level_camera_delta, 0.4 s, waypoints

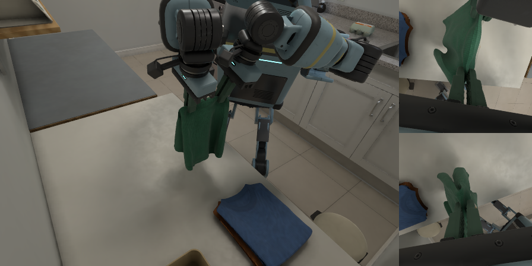R -3 336 503, -5 96 27, -55 -25 80, 7. L 77 337 555, -33 94 8, -55 -26 79, 6. Base. Camera 626, 4 65 76, 100 -6 0

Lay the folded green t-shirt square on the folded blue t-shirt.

R500500500500500500499 L501499501500500500499 B523561500
